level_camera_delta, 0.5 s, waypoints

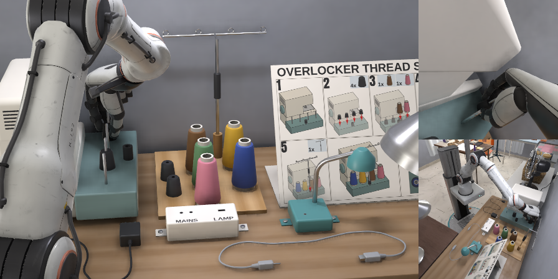R -240 652 1468, -4 97 25, -61 -22 76, 21, tips 22 43 176, 34 84 178, 9 87 178, -14 61 79, -31 59 72. Base. Camera 746, -1 43 90, 100 1 0

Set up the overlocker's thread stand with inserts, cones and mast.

R501500501500500500513t500493500i500511500m500508500r500498505l501498505 B500500500
